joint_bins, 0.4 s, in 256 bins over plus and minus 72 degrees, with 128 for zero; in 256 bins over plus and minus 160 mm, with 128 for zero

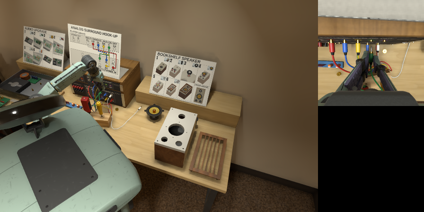R joints 5 105 75 80 -95 -93 -27, 640 -464 1005, 13 -23 -96, -87 -50 0, 11. Torso joints 608. Base. Camera -506 -9 1921, 56 -47 -68, -64 -76 1

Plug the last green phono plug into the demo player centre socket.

131 128 129 123 129 128 130 0 128 128 128 128
